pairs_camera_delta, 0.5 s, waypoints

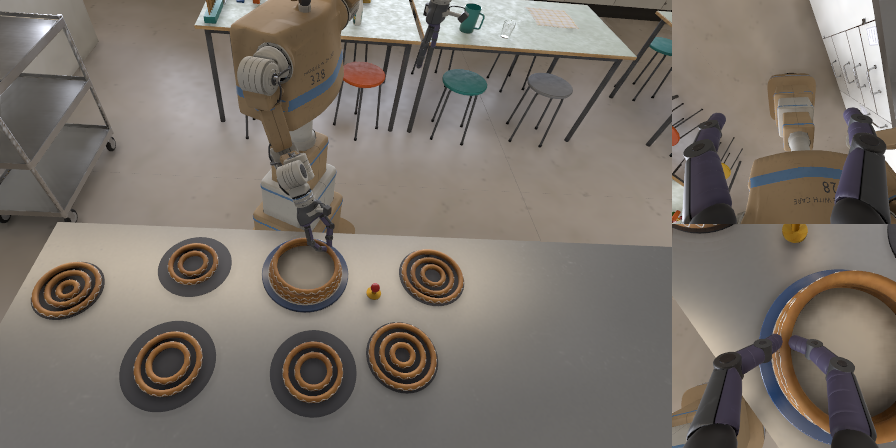R -28 62 1168, 38 82 42, -64 56 -53, 5, tips 0 -9 145, 0 12 145. L 277 -520 1207, -7 64 77, -42 68 -60, 126, tips 0 75 146, 0 -74 147. Base. Camera 994, 8 -63 -77

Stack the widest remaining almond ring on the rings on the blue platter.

R: position x=+1 y=+0 z=+0 rotation rx=+0.0 ry=+0.0 rz=+0.1 grip=+20 thumb thumb_x=+0 thumb_y=-15 thumb_z=+0 index index_x=+0 index_y=+13 index_z=+1 | L: position x=+1 y=+0 z=+1 rotation rx=+0.7 ry=-0.4 rz=+0.4 | base forward=+0 left=+0 turn_left=+0.0
